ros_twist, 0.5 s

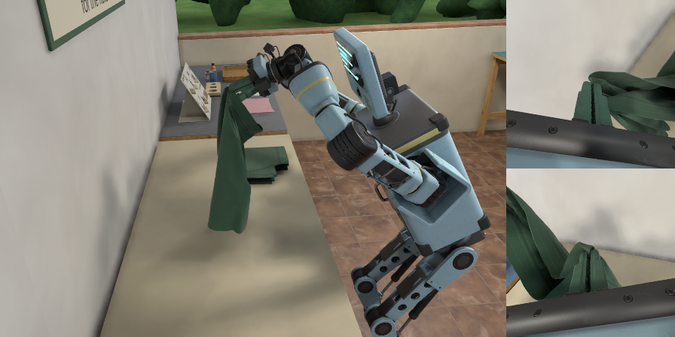R 589 -118 1285, 81 48 -34, 51 -86 1, 3. L 610 73 1376, 89 -20 -40, -45 -38 -80, 2. Base. Camera 598 1358 1764, -3 -89 -46, -100 5 -3

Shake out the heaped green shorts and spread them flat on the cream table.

right_twist: {linear: {x: -0.026, y: 0.062, z: -0.086}, angular: {x: 0.00, y: 0.00, z: -0.09}}
right_gripper: {position: 0.001}
left_twist: {linear: {x: 0.034, y: 0.018, z: 0.064}, angular: {x: 0.33, y: -0.03, z: 0.00}}
left_gripper: {position: 0.000}
cmd_vel: {linear: {x: 0.000, y: 0.000}, angular: {z: 0.000}}
